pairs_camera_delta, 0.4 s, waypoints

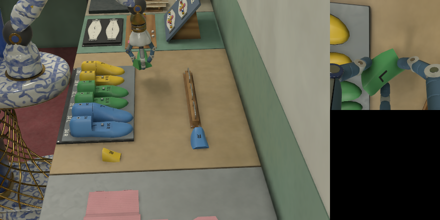R -93 -197 2069, 6 82 57, 92 18 -35, 50, tips 0 -33 146, 27 16 145, -29 17 146. Base. Camera 1078, -2 -83 -56

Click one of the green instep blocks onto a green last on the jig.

position x=-89 y=+48 z=-67 rotation rx=+0.5 ry=+22.0 rz=+14.8 grip=-15 thumb thumb_x=+0 thumb_y=+9 thumb_z=-3 index index_x=-5 index_y=-3 index_z=-2 middle middle_x=+10 middle_y=-11 middle_z=-4 | base forward=+0 left=+0 turn_left=+0.0
